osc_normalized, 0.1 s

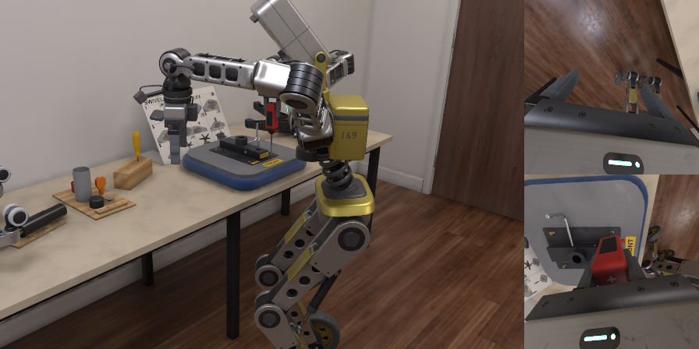R 144 -587 908, 0 0 -100, -87 49 0, 42. L 388 383 1086, 0 0 -100, 0 -100 0, 110. Base. Camera 200 1608 1528, -1 -93 -38, -100 0 2

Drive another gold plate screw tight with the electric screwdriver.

[0.000, 0.000, 0.000, 0.000, 0.000, 0.000, 0.42, 0.000, 0.000, 0.000, 0.000, 0.000, 0.000, -1.00, 0.000, 0.000, 0.000]
